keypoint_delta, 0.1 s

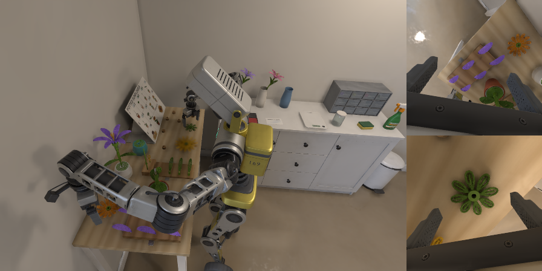R -46 976 1241, 0 100 0, 74 0 67, 108. L -331 682 402, 0 100 0, -45 0 89, 110. Base. Camera 1031, 3 66 75, 100 -4 0

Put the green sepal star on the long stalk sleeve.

R499509500 B500500500
